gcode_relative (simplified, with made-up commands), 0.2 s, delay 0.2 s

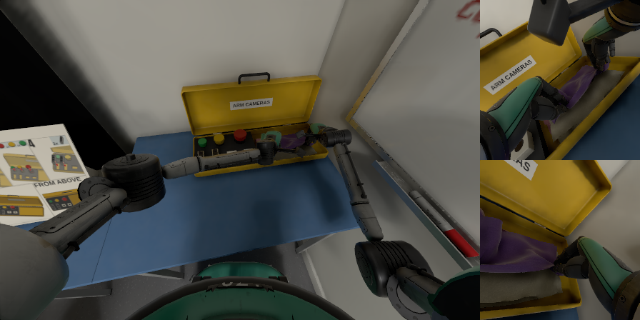R 631 -304 808, 25 -4 -97, 95 -16 25, 0, tips 15 42 126, 20 54 126, 3 51 126, -13 47 122, -28 49 110. L 585 -155 809, 28 -24 -93, -93 18 -32, 0, tips 15 -43 125, 23 -53 126, 4 -51 125, -13 -46 122, -28 -49 110. Base. Head 0 46. Camera 123 0 1315, 62 0 -78, 0 -100 0

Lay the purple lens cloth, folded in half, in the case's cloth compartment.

T2 G91 G1 X-0.6 Y-0.4 Z-0.3
